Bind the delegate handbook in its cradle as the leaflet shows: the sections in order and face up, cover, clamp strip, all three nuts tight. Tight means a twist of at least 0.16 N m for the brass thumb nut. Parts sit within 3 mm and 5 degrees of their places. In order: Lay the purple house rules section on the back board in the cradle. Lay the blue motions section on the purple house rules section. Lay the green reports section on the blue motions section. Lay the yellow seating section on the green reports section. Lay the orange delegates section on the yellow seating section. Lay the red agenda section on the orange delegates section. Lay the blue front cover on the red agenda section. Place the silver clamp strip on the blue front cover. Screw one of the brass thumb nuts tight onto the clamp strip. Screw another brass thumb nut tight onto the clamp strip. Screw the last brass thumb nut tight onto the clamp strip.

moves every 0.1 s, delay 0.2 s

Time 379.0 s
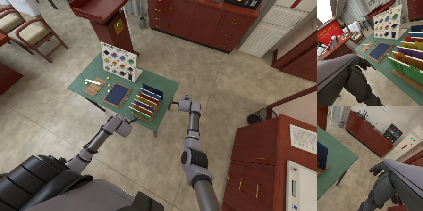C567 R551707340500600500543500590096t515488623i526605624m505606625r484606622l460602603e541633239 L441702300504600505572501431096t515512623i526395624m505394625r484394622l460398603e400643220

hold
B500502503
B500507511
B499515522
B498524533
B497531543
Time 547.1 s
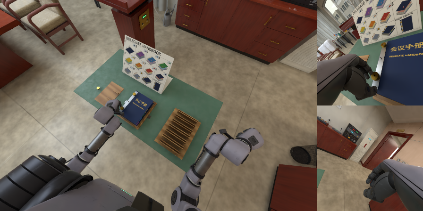C567 R613647269537591517583459538015t515531625i522561625m505562625r488562621l469563610e530652197 L436682317500600500516500401029t514474624i523428626m505432625r489459565l473462560e400643220

L475500513500492500500i500501500
L459499495500492500500
L470500479500491501500
L493500477500492501500t494492499
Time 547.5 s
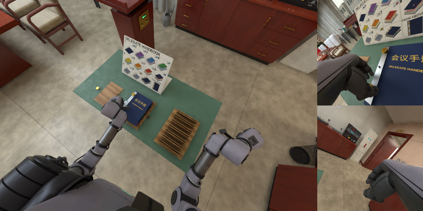C567 R613647269537591517583459537015t515531625i522561625m505562625r488562621l469563610e530652197 L436682323501600500528499404033t521480625i522431625m505432625r489459565l473462560e413649225

L525501492500492500500
L541501510500492500500t500499500
L527499523500492500500t501500500
L502499524500492500500
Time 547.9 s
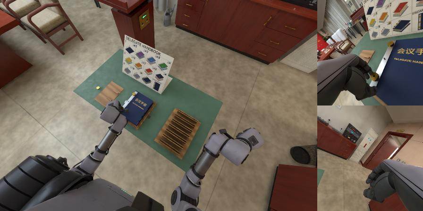C567 R613647269537591517583459538015t515531625i522561625m505562625r488562621l469563610e530652197 L437682317500600500539500408029t514474624i523428626m505432625r489459565l473462560e413649219

L473500506500492500500
L462500486500491500500
L477500472500491501500
L498500474500492501500t494492499
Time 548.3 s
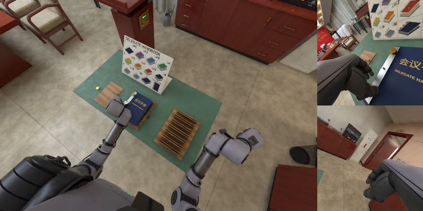C567 R613647269537591517583459537015t515531625i522561625m505562625r488562621l469563610e530652197 L436682323501600500550499413033t521479625i522431626m505432625r489459565l473462560e421652227

L525500497500492500500t498496499
L538501520500492500500t499499500
L521500530500492500500
L496499523500492500500
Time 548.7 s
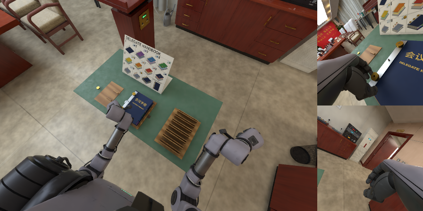C567 R613647269537591517583459538015t515531625i522561625m505562625r488562621l469563610e530652197 L437682317500600500560500420029t515474624i523428626m505432625r489459565l473462560e424652221

L472500499500491500500
L467500477500491500500
L484501468499492500500
L503501474499492501500
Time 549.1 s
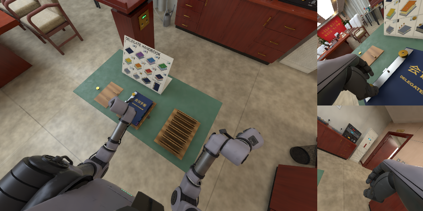C567 R613647269537591517583459537015t515531625i522561625m505562625r488562621l469563610e530652197 L435681322501600501570500428033t521479625i522431626m505432625r489459565l473462560e427653229

L525500503500492500500
L533500528500492500500
L513499534500492500500
L489499521500491500500
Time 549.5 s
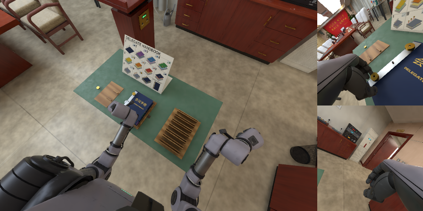C567 R613647269537591517583459538015t515531625i522561625m505562625r488562621l469563610e530652197 L438682317501600500578500437030t515475625i523428626m505432625r489459565l473462560e432653224

L473500493500491500500
L474500469500492500500
L493501465499492500500
L510501477499492501500t494492499
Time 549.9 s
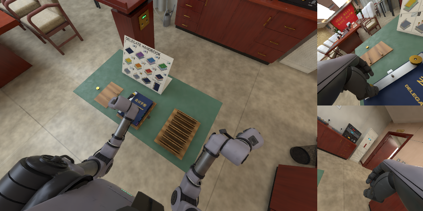C567 R613647269537591517583459537015t515531625i522561625m505562625r488562621l469563610e530652197 L434681322501600501585499447033t521480625i522431626m505432625r489459565l473462560e432654233

L524500510500491500500
L524500535500492500500
L504499535500492500500
L484499517500492500500
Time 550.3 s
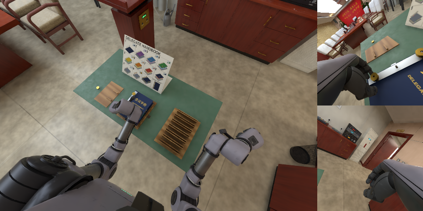C567 R613647269537591517583459538015t515531625i522561625m505562625r488562621l469563610e530652197 L438682318501600500591500458030t515474625i523428626m505431625r489459565l473462560e438654229

L476500486500491500500
L482500464500492500500
L500501464t498499499
L513502479t494493498
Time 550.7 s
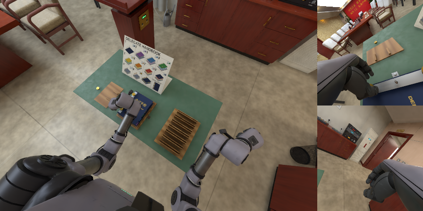C567 R613647269537591517583459537015t515531625i522561625m505562625r488562621l469563610e530652197 L434681321501600501595499470032t521479625i522431626m505432625r489459565l473462560e435653238

L521500514
L518499539t500499500
L500499536
L484499515t500500501
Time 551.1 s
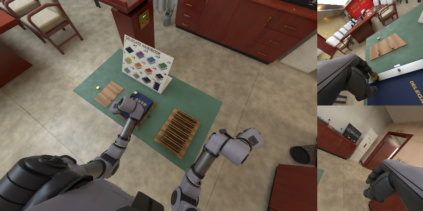C567 R613647269537591517583459538015t515531625i522561625m505562625r488562621l469563610e530652197 L439682318500600500596500472030t515474624i523428626m505432625r489459565l473462560e440654233

L477501484
L483501464
L501501465
L513502474t494493498
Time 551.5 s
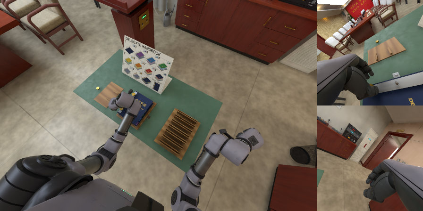C567 R613647269537591517583459537015t515531625i522561625m505562625r488562621l469563610e530652197 L433681321501600501596499472032t521478625i522431626m505432625r489459565l473462560e436653239

L514500491t498496499
Lt500499500
hold
hold
